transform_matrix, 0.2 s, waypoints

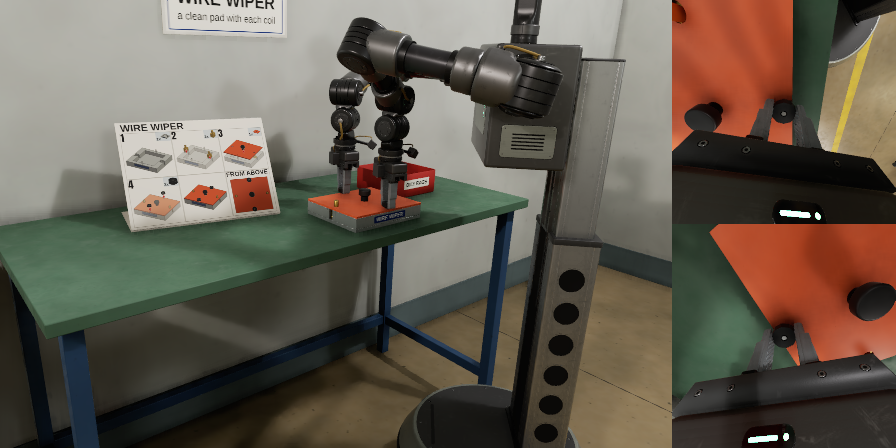R 497 -189 65, 0 0 -100, -53 85 0, 29. L 354 -55 66, 0 0 -100, -53 85 0, 29. Base. Camera 290 1439 481, 13 -94 -31, -99 -15 2
right matrix: -0.849 -0.529 -0.001 0.497 -0.529 0.849 0.000 -0.189 0.001 0.000 -1.000 0.065; gripper: 0.029
left matrix: -0.847 -0.531 -0.002 0.354 -0.531 0.847 -0.001 -0.055 0.003 0.000 -1.000 0.066; gripper: 0.029
base: 0.000 0.000 0.000

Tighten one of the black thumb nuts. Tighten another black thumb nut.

right matrix: -0.846 -0.533 -0.001 0.497 -0.533 0.846 0.000 -0.187 0.001 0.001 -1.000 0.065; gripper: 0.001
left matrix: -0.845 -0.535 -0.002 0.355 -0.535 0.845 -0.002 -0.054 0.003 0.000 -1.000 0.065; gripper: 0.001
